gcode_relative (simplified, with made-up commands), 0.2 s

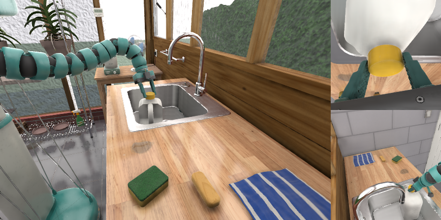R 738 78 1141, 27 -41 -87, 83 56 -1, 53. Camera 767 -745 1485, 6 88 -48, 100 -7 0

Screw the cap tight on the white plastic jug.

G91 G1 X0.2 Y0.9 Z-0.8 A0.0 B0.0 C0.0 S45.9
